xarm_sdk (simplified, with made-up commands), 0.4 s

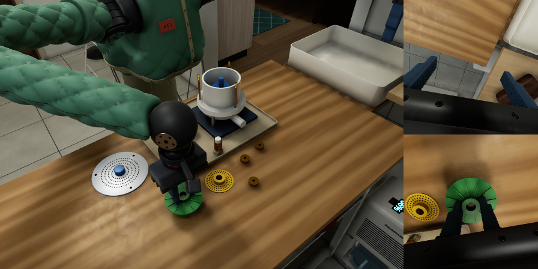R 732 -447 50, -1 0 -100, -9 -100 0, 29. L 886 55 322, 0 0 -100, 0 100 0, 110. Camera 1071 -658 604, -56 46 -69, 67 75 -5
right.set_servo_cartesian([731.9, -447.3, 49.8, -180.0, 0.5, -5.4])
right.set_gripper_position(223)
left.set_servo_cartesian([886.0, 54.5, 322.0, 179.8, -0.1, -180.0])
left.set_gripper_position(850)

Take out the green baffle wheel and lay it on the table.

right.set_servo_cartesian([731.8, -447.6, 16.3, -180.0, 0.2, -5.4])
right.set_gripper_position(153)
left.set_servo_cartesian([885.7, 54.9, 322.1, 179.8, -0.1, -180.0])
